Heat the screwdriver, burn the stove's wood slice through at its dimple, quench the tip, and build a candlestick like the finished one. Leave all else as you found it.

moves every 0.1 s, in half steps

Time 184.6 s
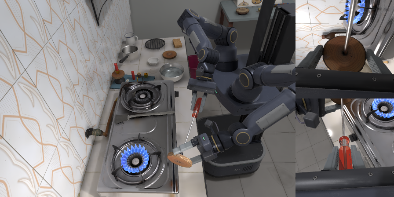C543 R535666400471572437409500541025e542617515 L511676351408535485535594502092e629614381

hold
hold
hold
hold
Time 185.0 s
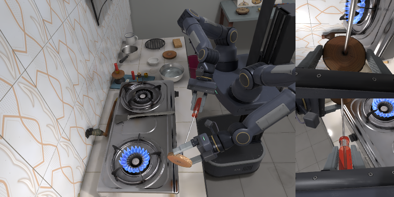C543 R535666400471572437409500541025e542617515 L511676351408535485535594502092e629614381

hold
hold
hold
hold
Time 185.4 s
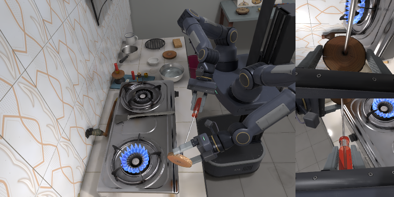C543 R535666400471572437409500541025e542617515 L511676351408535485535594502092e629614381

hold
hold
hold
hold
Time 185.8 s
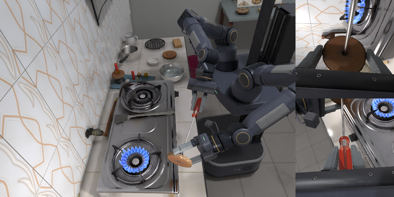C543 R535666400471572437409500541025e542617515 L511676351408535485535594502092e629614381

hold
hold
hold
hold
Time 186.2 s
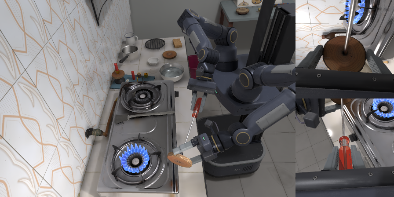C543 R535666400471572437409500541025e542617515 L511676351408535485535594502092e629614381

hold
hold
R501500498
hold
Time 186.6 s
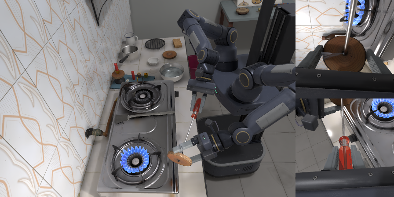C543 R534666399471572437409500542025e542617514 L511675353407535486535594502092e629613382

R505496509
R513492525e494494519
R519490543
R523488553
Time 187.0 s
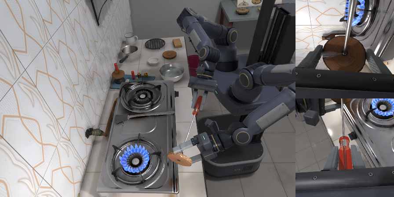C543 R536666404471572437409500542025e541615518 L511675353407535486535594502092e629613382

R521490563
R507494575500498500500
R490498585
R475500594
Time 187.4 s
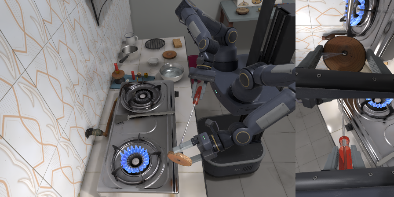C543 R538664419471572437409500541025e540610533 L511675353407535486535594502092e629614382

R467502599501498498500 L500498500503498499500
R465504603503496499500 L497504497512494498500
R463504602e499504600 L493508495522492499500
R464504600e504508599 L491510492529488499500
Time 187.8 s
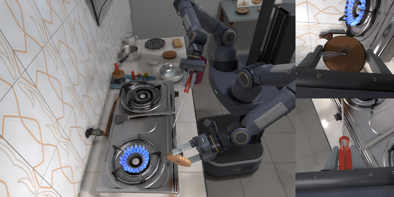C543 R530665441473573437408500539025e540609555 L510677352408537486536593512092e626613382

R466504601500498500500 L489510491531486498500
R466502601500496500500 L491512492532486496500
R465502603503498499500 L491510492532486496500
R470504602503498499500 L488510493531486498500
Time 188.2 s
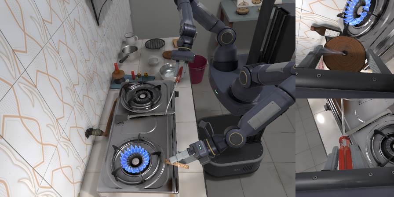C543 R522666463474573437407500538025e544611577 L507680350410542487535586537092e619610383

R473504604 L489510491531486498500
R478502604503498499500e533538590 L491512492532488496500
R484502604503496499500 L491510492532488496500
R487504607503496499500 L489512491534486497500
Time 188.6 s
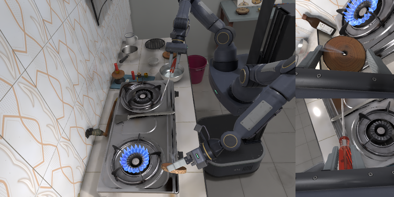C543 R517667485476574438407500536025e552618598 L505683347413548489532573560092e611608384

R492504607503498499500 L489510491531484498500
R499502606503498499500 L491510492531486498500
R503502606503498499500 L490512493532486496500
R508502605503498497500 L488512493532486496500
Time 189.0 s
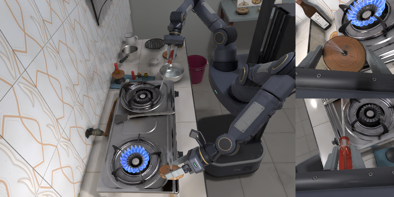C543 R516668509477576439406500534025e565627614 L502686345415552492526555579092e604608385

R512502609505496498500 L489510491533486499500
R518502607505496498500 L491510492533486499500
R521500604505498498500 L491510492531486498500
R522500607505498498500 L488512493532486496500
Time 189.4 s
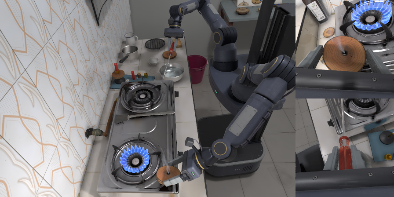C543 R520669532480579441405500532025e581637625 L499688343416555497518533592092e598610384

R526502609 L488512493532486496500
R526502607503498497500 L489512491531486498500
R525500604505496498500 L491516492529488499500
R524500603505496498500 L492520494524490499500
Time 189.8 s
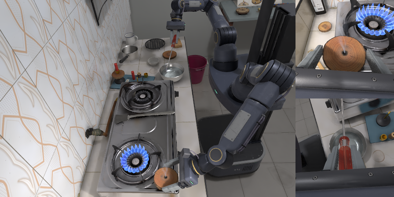C543 R525669555482581444405500530025e597645631 L496692341418557502509510599092e592614383

R524502608505498498500 L493526495518492499500
R525502606505498498500 L497528497509496499500
R525500604505498498500 L501526498504498500500
R525500604505498498500 L502524501
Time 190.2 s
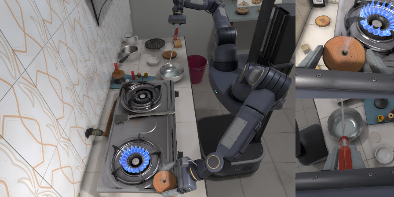C543 R530670578484583447404500528025e609650632 L495698340418557504506501600092e590618380

R525502606505498498500 L502520501500500500518
R525502606505498498500e532498496
R524504602505498498500e532476492
R521510585505498498500
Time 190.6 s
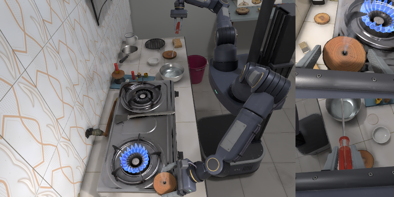C543 R536670600486585450404500527025e616649631 L495701340418557504506500600106e589620379

R510518552508498497500
R496528494510498496500
R485532453510498498500
R486526446507500499500
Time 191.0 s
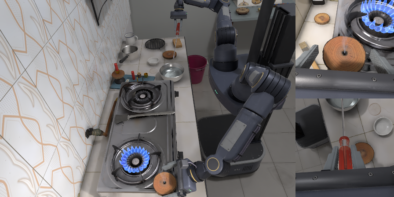C543 R535676602489589456403500525025e616649631 L495701340418557504505501600110e589620379

R491514464504500500500
R498504484
R502500496
hold
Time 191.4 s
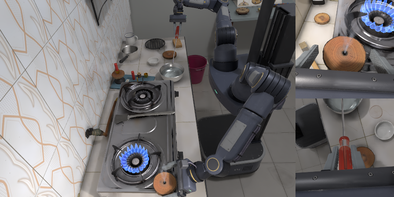C543 R534678597489590458403500525025e615648631 L495701340418557504506501600110e589620379

hold
hold
hold
R503500499 L503500499
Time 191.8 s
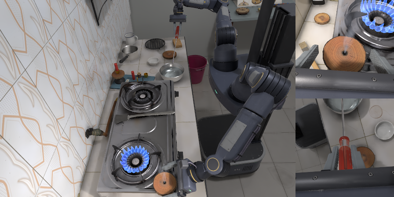C543 R534678597489590457403500525025e615648631 L495701340418557504506501600110e589620379

hold
L501498498
hold
hold
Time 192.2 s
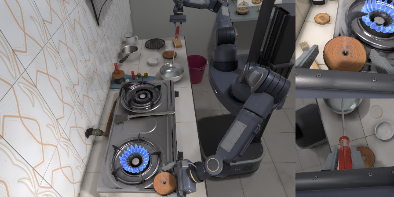C543 R534678597489590457403500525025e615648631 L495701340418557504506501600110e589620379

R498512488 L520488500
R494526478503500499500 L538476499502500501460
R493538471505500498500 L555466504509500499460
R493542466507500499500 L563466511518500499460
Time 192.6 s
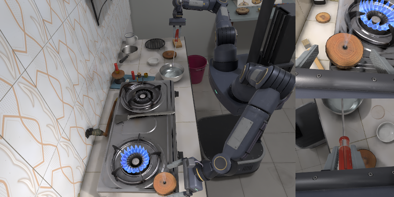C543 R533684592490591459403501525025e613649631 L502697340418557506505498600110e594616381

R491544464507500499500 L558478518527500498500
R491544464507500499500 L546488524533502499500
R492540468 L538496527538502499460
R495528476503500499500 L535498526536500498460
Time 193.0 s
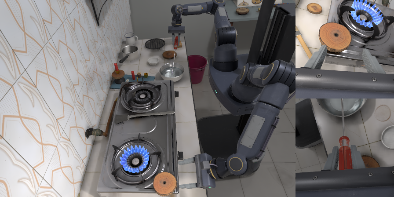C543 R531694585491593464403501525025e609651632 L512694345419555519506474596070e598613382

R498514488 L530500526536500498464
L528504527536500498500
R502498501 L526508526536500498500
R502498501 L523512527535500500500
